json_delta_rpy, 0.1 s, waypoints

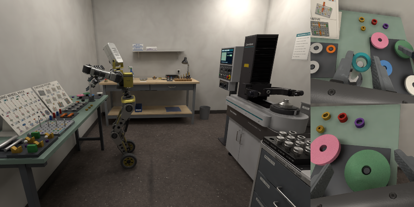R 489 -317 65, 74 17 -65, 22 -98 -1, 110. L 385 -45 228, 73 -23 -64, -30 -95 0, 33. Base. Camera -49 2057 501, -16 -95 -27, -99 17 0

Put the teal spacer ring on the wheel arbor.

{"right": {"position": {"x": 0.1, "y": -0.1, "z": 0.1}}, "left": {"position": {"x": 0.0, "y": 0.0, "z": -3.0}, "rotation": {"roll": -0.2, "pitch": 0.0, "yaw": 0.8}, "grip": 0.20}}
